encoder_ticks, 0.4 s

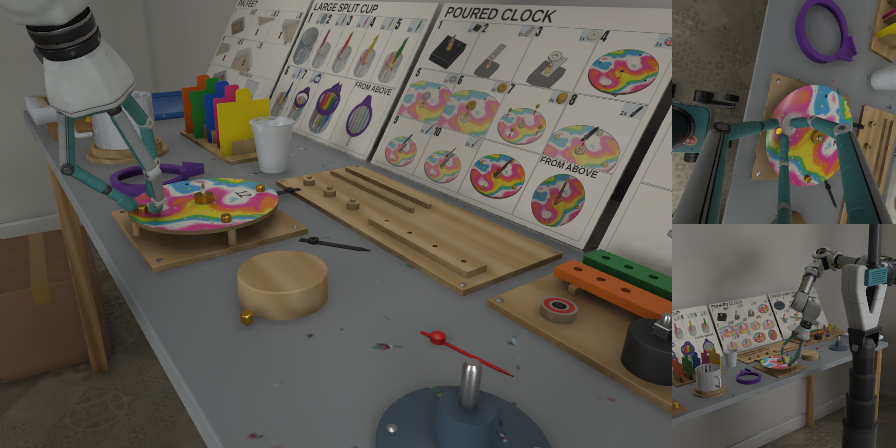R joints 98 3 -121 118 -125 56 -32, 348 129 48, 30 26 -92, 92 -33 21, 20, tips 0 -16 199, 14 9 199, -15 9 199. Torso joints 423. Camera 178 -519 284, 53 75 -39, 82 -58 0
3165,2078,670,3391,621,2688,1682,20,0,-16,199,14,9,199,-15,9,199,423

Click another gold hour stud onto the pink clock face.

3194,2074,677,3358,743,2668,1597,26,0,-21,200,16,9,200,-17,9,200,423
